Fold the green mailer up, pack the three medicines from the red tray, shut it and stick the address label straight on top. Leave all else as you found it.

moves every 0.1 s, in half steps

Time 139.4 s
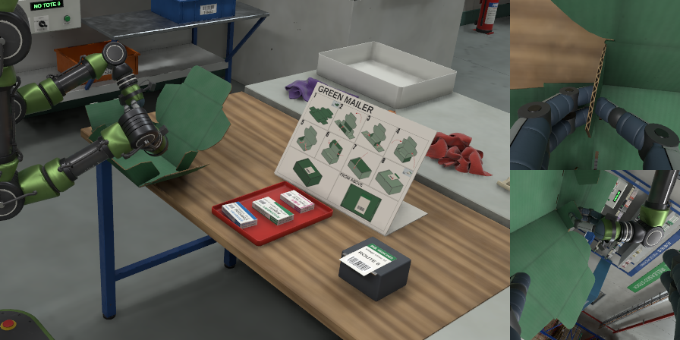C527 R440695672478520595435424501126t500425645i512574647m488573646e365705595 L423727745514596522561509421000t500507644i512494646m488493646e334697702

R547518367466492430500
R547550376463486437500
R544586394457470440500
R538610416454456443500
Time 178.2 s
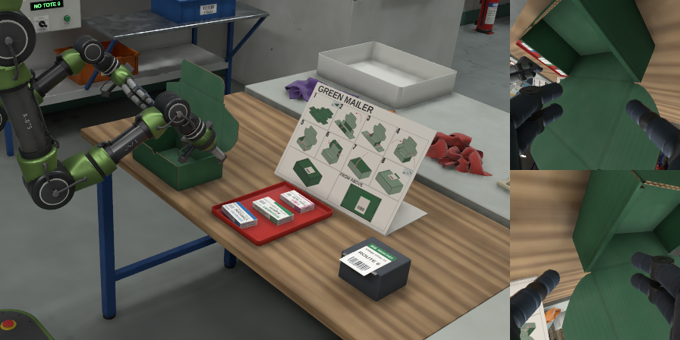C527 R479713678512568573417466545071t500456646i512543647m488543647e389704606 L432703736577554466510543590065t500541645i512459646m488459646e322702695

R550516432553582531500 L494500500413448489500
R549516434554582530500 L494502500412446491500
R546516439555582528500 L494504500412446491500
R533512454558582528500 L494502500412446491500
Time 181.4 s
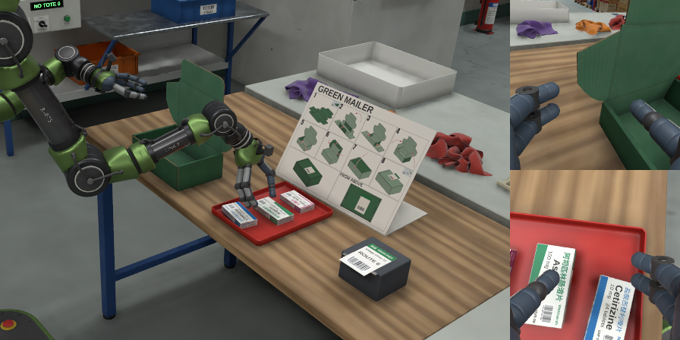C527 R518722636531588465433494426071t500456646i512543647m488543647e411696612 L424698746593531518519500402070t500544645i512457646m488457646e312704693

R520500475
hold
hold
hold
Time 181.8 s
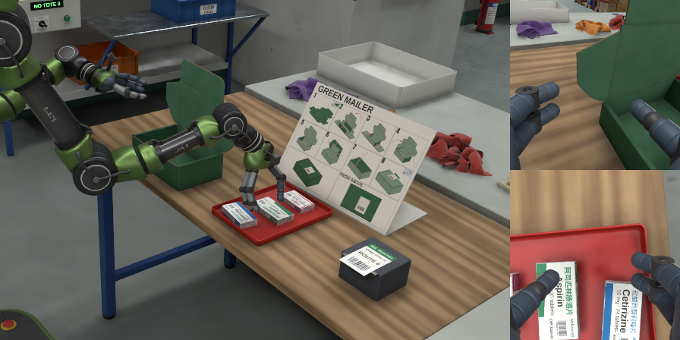C527 R520723633524593471423500436071t500456646i512543647m488543647e415695611 L425698746593531518519500402070t500544645i512457646m488457646e312704693

hold
R499500499500500500500 B501500500
B508506499
B519515496
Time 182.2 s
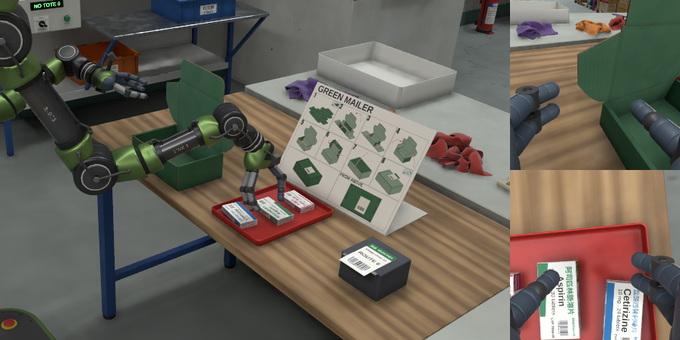C527 R521723634524593471423500437071t500456646i512543647m488543647e415695612 L425697747593531518518501402070t500544645i512457646m488457646e312704694

B531525494
B537529493
R499498510 B536528494
B526521496
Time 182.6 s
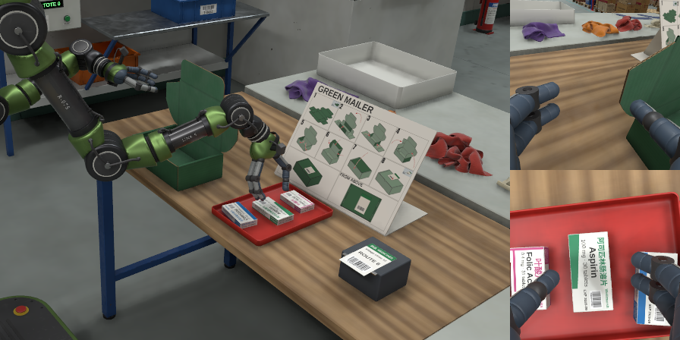C527 R525723651523593470422499438071t500456646i512543647m488543647e418695628 L431699765594531516517500401070t500544645i512457646m488457646e317704711

B512510498
hold
L495490485
hold
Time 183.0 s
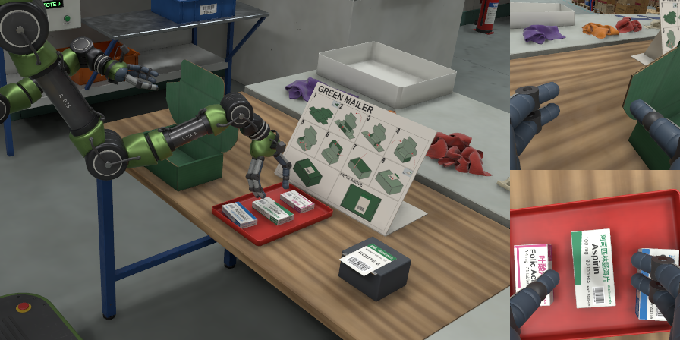C527 R524722650523593470421500438071t500456646i512543647m488543647e418695631 L431697764594531516516501401070t500544645i512457646m488457646e317704714

hold
hold
hold
hold
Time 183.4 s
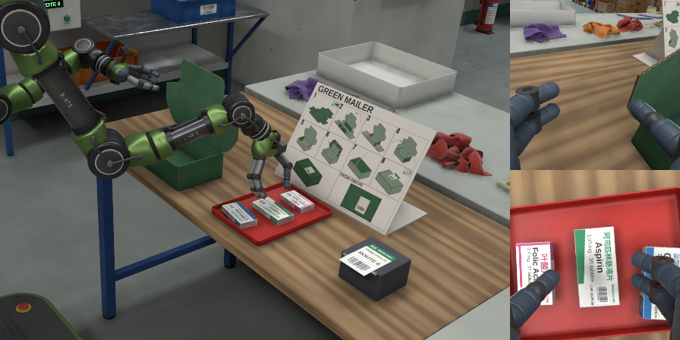C527 R525723651523593470421499438071t500456646i512543647m488543647e419695631 L432698766594531516516500401070t500544645i512457646m488457646e318704715

hold
hold
hold
hold
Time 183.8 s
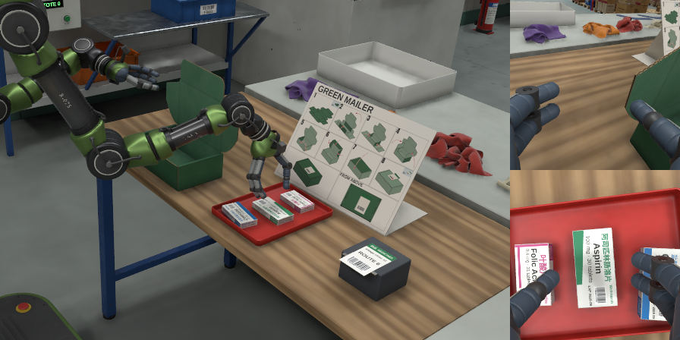C527 R525723650523593470421500438071t500456646i512543647m488543647e419695631 L432698765594531516516500401070t500544645i512457646m488457646e318704715

hold
hold
R500532497
R503566497500502500500
